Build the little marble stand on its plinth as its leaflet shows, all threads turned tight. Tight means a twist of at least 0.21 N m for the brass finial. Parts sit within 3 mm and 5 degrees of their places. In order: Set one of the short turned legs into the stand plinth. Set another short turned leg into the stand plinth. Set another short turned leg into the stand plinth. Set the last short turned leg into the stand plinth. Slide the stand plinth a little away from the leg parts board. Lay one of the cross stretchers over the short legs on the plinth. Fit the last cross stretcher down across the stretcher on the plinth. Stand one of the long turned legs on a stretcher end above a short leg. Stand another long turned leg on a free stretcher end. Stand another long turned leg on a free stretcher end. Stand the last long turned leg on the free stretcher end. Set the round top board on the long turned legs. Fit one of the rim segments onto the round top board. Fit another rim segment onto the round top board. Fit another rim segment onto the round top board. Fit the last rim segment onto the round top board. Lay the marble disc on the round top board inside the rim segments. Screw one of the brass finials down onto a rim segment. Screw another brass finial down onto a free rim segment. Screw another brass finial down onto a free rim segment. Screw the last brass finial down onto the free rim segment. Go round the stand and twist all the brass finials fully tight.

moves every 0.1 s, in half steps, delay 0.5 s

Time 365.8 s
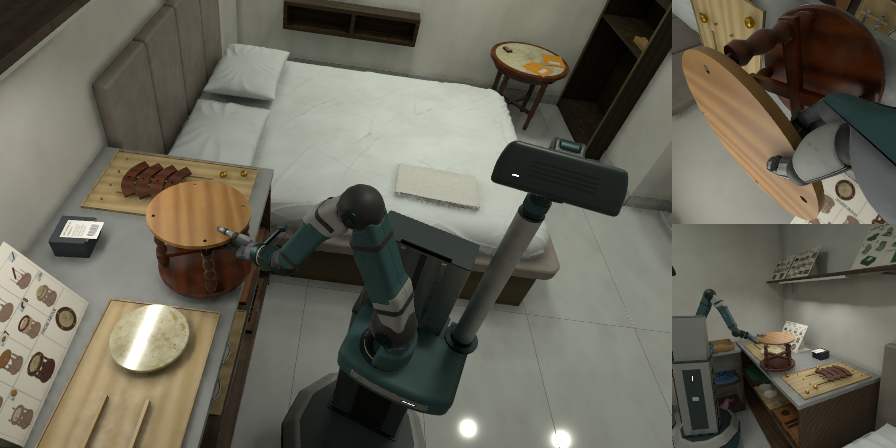C545 R444753487414468540479593530009t516542624i524567625m505564625e531667431

hold
hold
hold
hold
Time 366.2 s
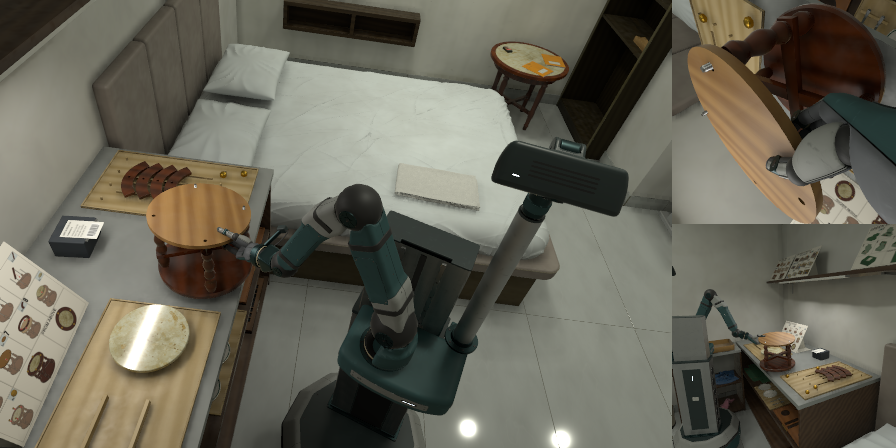C545 R445754487414468540479593530009t517542624i524567625m505564625e530667431

hold
R500498502503500504500
R501498504
R501500506502500502500
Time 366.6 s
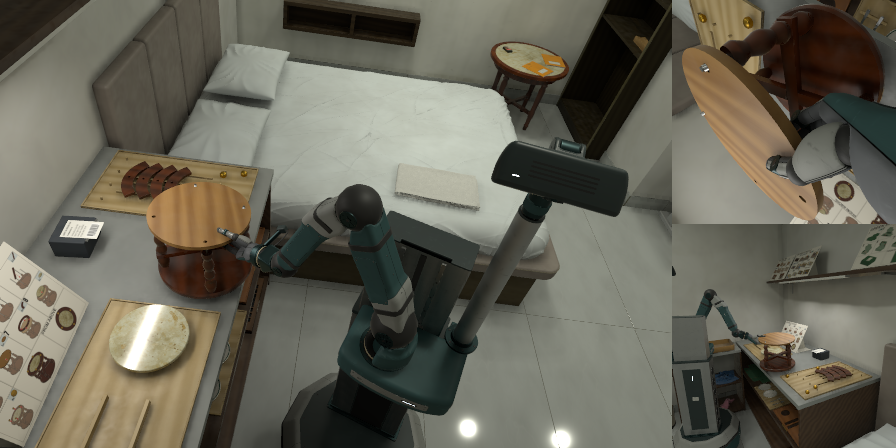C545 R444754487414468540479593530009t517542624i524567625m506564625e531667431

R501504504504500501500t497525488
R501508504506498501500
R500508502508498499500
R500508502508498499500
R502508502506498501500
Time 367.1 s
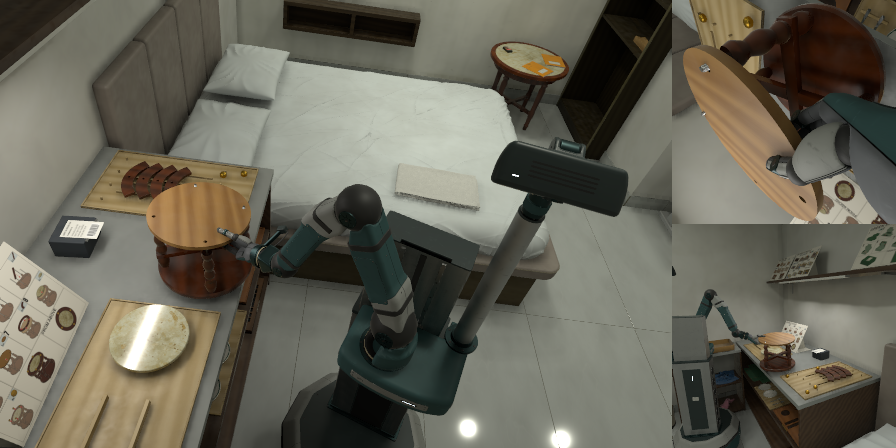C545 R444754487414468540479593530009t517542624i524567625m506564625e530667431

R500508502506498501500
R500508502506498501500
R500508502506498501500
R500508500
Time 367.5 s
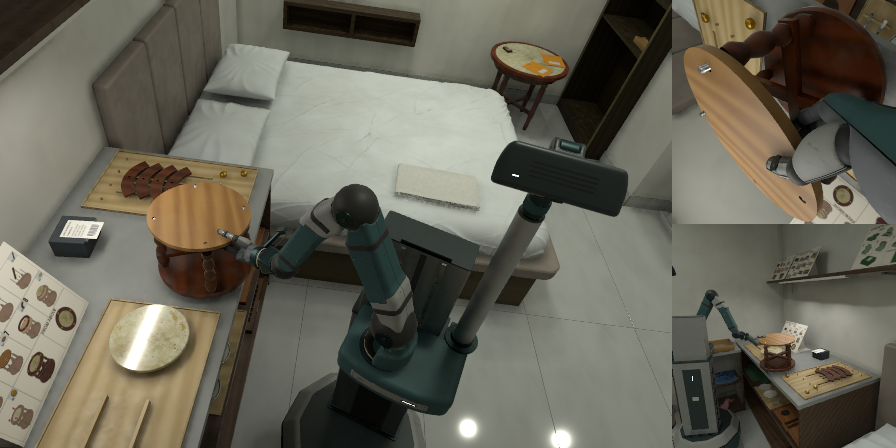C545 R444756487413468538480592533009t517542624i524567625m507564625e529668433

R502508500504500501500t496525488
R502508500
R500508500
R498508500
